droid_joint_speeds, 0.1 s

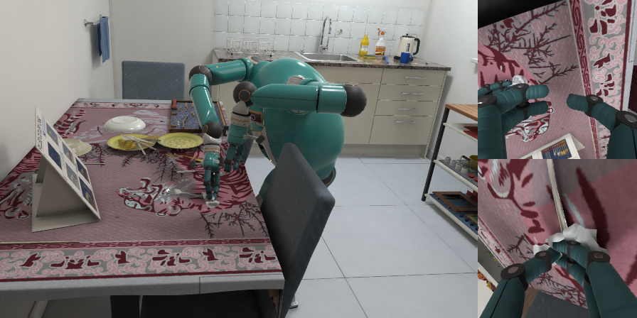R joints 123 3 -105 74 -100 28 56, 414 312 22, 14 57 -81, -55 -64 -54, 0, tips 0 -5 145, 12 3 147, -12 3 148. L joints 139 121 -112 119 -86 81 84, 400 468 186, 17 5 -98, 49 86 13, 21, tips 0 20 129, 12 -18 130, -12 -18 130. Torso joints 398. Base. Camera 744 1532 690, -30 -87 -38, -95 31 6

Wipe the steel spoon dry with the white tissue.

[0.02, -0.13, -0.01, 0.01, -0.19, 0.03, 0.27, 1.00, 0.000, 0.027, -0.019, 0.000, -0.023, -0.009, 0.000, -0.012, -0.009, 0.00, 0.00, 0.00, 0.00, 0.00, 0.00, 0.00, 0.83, 0.000, 0.000, 0.000, 0.000, 0.000, 0.000, 0.000, 0.000, 0.000, 0.000, 0.000, 0.000, 0.00]
